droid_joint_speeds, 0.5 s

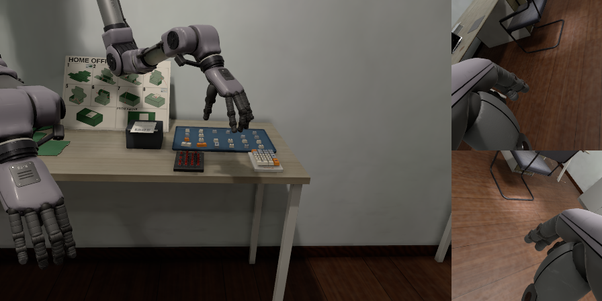R joints 22 -13 63 -16 -49 8, 611 -158 93, 0 0 -100, 100 0 0, 96, tips 15 -12 123, 26 105 124, 5 106 125, -16 106 122, -40 102 103. L joints 12 5 100 5 -75 1, 545 301 200, 0 0 -100, -100 0 0, 96, tips 15 12 123, 26 -105 124, 5 -106 125, -16 -106 122, -40 -102 103. Torso joints 612. Base. Camera 1139 -298 460, -64 67 -38, 70 71 6

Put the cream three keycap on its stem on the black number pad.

[0.00, 0.00, 0.00, 0.00, 0.00, 0.00, 0.00, 0.000, 0.000, 0.000, 0.000, 0.000, 0.000, 0.000, 0.000, 0.000, 0.000, 0.000, 0.000, 0.000, 0.000, 0.000, 0.00, 0.00, 0.00, 0.00, 0.00, 0.00, 0.26, 0.000, 0.000, 0.000, 0.000, 0.002, 0.000, 0.000, 0.116, -0.095, 0.010, 0.129, -0.105, 0.026, 0.129, -0.081, 0.000, 0.000, 0.000, 0.000]
